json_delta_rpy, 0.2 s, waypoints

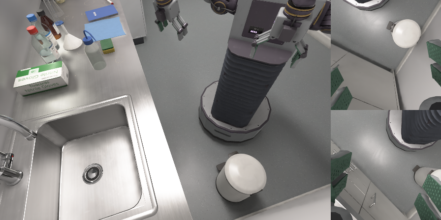R 440 -358 1089, -28 6 -96, 24 97 -1, 100. L 506 47 1122, 0 0 -100, 0 100 0, 112. Camera 1086 -17 1529, -48 -32 -82, -47 88 -6

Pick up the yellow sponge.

{"right": {"position": {"x": 5.8, "y": 0.6, "z": -13.7}, "rotation": {"roll": 0.5, "pitch": 4.3, "yaw": -7.5}}, "left": {"position": {"x": -1.0, "y": -1.1, "z": 0.7}, "rotation": {"roll": -0.1, "pitch": -0.1, "yaw": 0.0}}}
